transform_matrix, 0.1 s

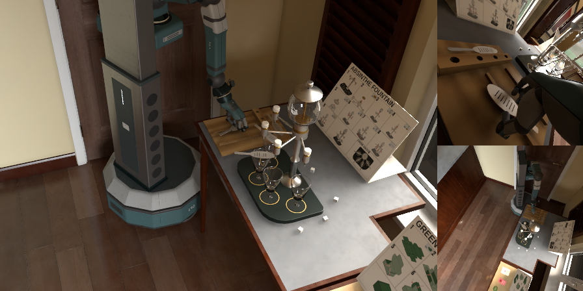R 60 -489 14, 5 0 -100, -10 -100 0, 27, tips 16 18 106, 17 75 108, 6 44 73. Base. Camera -1235 -1516 1415, 56 48 -67, 68 -73 4
matrix: 0.994 -0.097 0.046 0.060 -0.096 -0.995 -0.003 -0.489 0.046 -0.001 -0.999 0.014; gripper: 0.027; thumb: 0.016 0.018 0.106; index: 0.017 0.075 0.108; middle: 0.006 0.044 0.073
base: 0.000 0.000 0.000

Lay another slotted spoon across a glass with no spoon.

matrix: 0.988 -0.137 0.075 0.061 -0.137 -0.991 -0.008 -0.488 0.075 -0.002 -0.997 0.014; middle: 0.006 0.044 0.074
